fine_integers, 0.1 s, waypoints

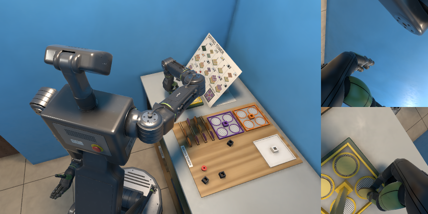R 581 -200 878, 50 -46 -73, -55 48 -68, 0, tips 15 40 124, 17 54 125, 7 45 63, -10 43 55, -22 42 51. L -143 285 700, -64 16 75, 77 15 62, 96, tips 15 12 123, 21 -106 124, 4 -106 125, -13 -107 122, -28 -104 102. Base. Camera -364 -386 1854, 61 19 -77, 29 -96 -1
58077,-20019,87804,-11018,24462,-9694,0,1509,4016,12388,1655,5384,12535,666,4530,6302,-1039,4333,5544,-2210,4160,5086,-14349,28526,70030,3743,-6940,-14068,9600,1507,1200,12308,2109,-10565,12424,398,-10619,12530,-1253,-10691,12154,-2813,-10438,10221,0,0,0

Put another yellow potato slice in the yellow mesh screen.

58544,-20056,87442,-11006,24441,-9662,0,1660,5068,12008,1815,4324,12117,665,4439,6354,-1015,4277,5554,-2149,4111,5131,-14343,28438,70078,3704,-7073,-14030,9600,1507,1200,12308,2109,-10564,12424,398,-10618,12530,-1253,-10691,12154,-2813,-10437,10222,3,0,3
